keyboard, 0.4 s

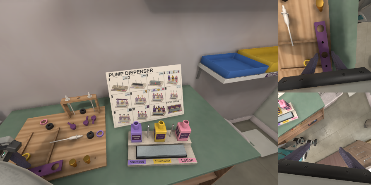R 470 189 -62, 0 100 0, 90 0 -44, 128. L -454 540 169, 0 100 0, 30 0 -96, 57. Base. Head 26 38. Camera 576, 0 62 79, 100 0 0

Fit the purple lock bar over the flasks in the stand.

L> f2
